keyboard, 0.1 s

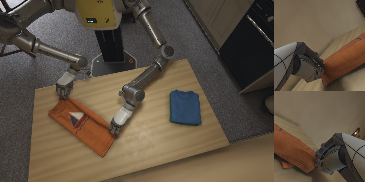R -434 814 375, -26 87 -42, -46 -50 -73, 0, tips 19 49 132, 26 63 136, 6 61 135, -11 56 131. L -121 816 170, -26 87 -42, 46 49 74, 0, tips 19 -52 131, 27 -63 136, 5 -60 135, -11 -55 131. Base. Camera 871, 0 89 45, 100 0 0

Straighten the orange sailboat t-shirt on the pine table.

L> thumb 0 -1 0 middle 0 1 0
